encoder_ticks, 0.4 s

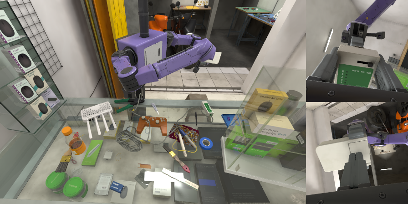R joints 99 38 102 91 -14 -76 -31, 477 23 1275, -21 86 -46, -97 -23 1, 0. L joints 66 66 103 122 55 -42 -40, 463 60 1254, 20 -86 46, 10 -45 -89, 63. Torso joints 814. Base. Camera 716 -752 1608, -46 58 -67, 79 62 -1
3171,2476,3205,3081,1891,1179,1699,0,2803,2795,3224,3433,2672,1569,1588,63,814,0,0,2048

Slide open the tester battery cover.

3164,2450,3187,3102,1850,1244,1690,5,2803,2794,3225,3434,2672,1570,1586,53,814,0,0,2048
